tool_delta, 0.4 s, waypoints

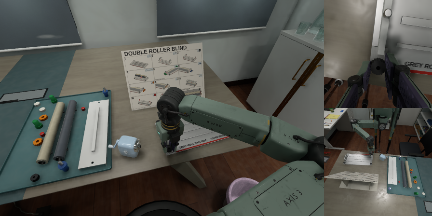R 28 552 334, 0 100 0, 91 0 42, 22. Base. Head 2 45. Camera 1344, 0 70 71, 100 0 0

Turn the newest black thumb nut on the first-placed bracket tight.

R500500500500500607494 B500500500 E501500
